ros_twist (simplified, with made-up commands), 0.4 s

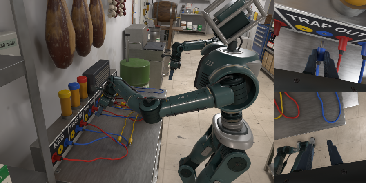R 290 -376 140, 14 1 -99, 0 -100 -1, 32. L 642 73 65, 44 1 -90, 1 -100 0, 16. Base. Camera 273 1003 647, 16 -90 -42, -98 -19 3

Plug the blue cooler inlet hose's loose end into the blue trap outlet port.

right_twist: {linear: {x: 0.000, y: 0.000, z: 0.000}, angular: {x: 0.00, y: 0.00, z: 0.00}}
right_gripper: {position: 0.032}
left_twist: {linear: {x: 0.022, y: 0.003, z: 0.000}, angular: {x: 0.00, y: 0.01, z: -0.03}}
left_gripper: {position: 0.000}
cmd_vel: {linear: {x: 0.000, y: 0.000}, angular: {z: 0.000}}
